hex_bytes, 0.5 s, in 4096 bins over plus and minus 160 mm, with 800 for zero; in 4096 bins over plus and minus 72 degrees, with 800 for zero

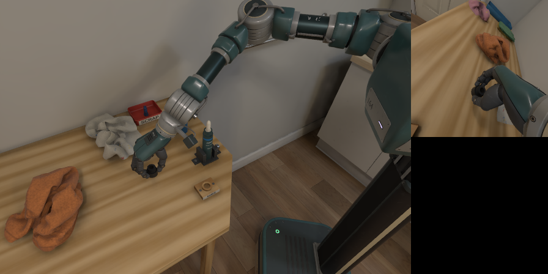R -133 619 474, 0 100 0, -90 0 -43, 24, tips 15 28 124, 23 66 125, 5 68 125, -10 41 57, -21 39 52. Base. Camera 1469, 3 71 71, 100 -4 0

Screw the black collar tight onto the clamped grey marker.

78D3BE3D17FF7F9782E887EE80C7FB8008008008008008007FA81D7F37FB80D7F6800800800
